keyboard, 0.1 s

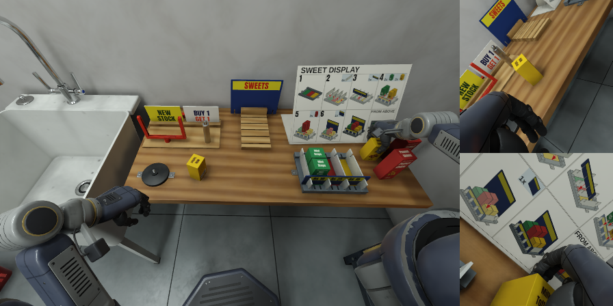R 545 544 472, 21 98 0, 2 0 100, 41, tips 15 17 124, 24 73 125, 6 73 125, -10 40 65, -21 39 59. L -246 513 188, 0 100 0, -51 0 -86, 14, tips 15 -32 124, 24 -61 126, 7 -60 125, -10 -40 66, -22 -40 59. Base. Camera 615, 0 78 62, 100 0 0

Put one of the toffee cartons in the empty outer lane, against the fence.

R> a2 r6 s1 x16 index 0 -1 0 ring 0 0 -1
